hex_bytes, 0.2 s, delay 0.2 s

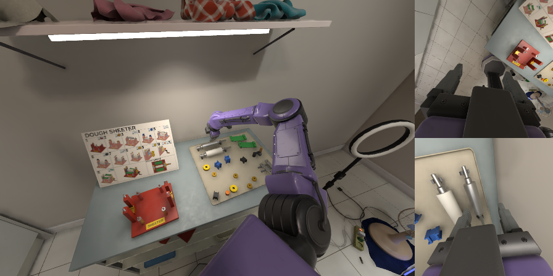R 19 585 678, -16 88 45, -27 -47 84, 63. L -559 243 83, 0 100 0, 74 0 67, 94. Base. Head -42 42. Camera 718, 0 67 74, 100 0 0

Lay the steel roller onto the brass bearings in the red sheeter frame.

7F579B8AF800800800556800800800800800800000800800800800800
